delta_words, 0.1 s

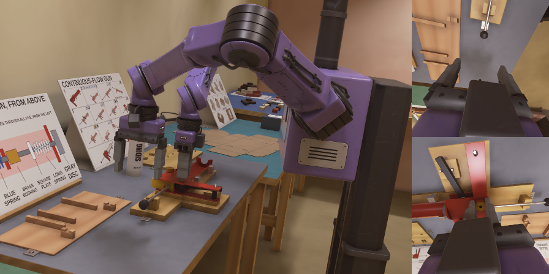R -14 406 1400, 0 100 0, -20 0 -98, 23. L -117 347 1174, 1 100 1, 96 0 -28, 87. Base. Camera 492, 2 21 98, 99 -12 0

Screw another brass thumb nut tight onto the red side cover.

R down 5 close 8 L right 0 B500500500
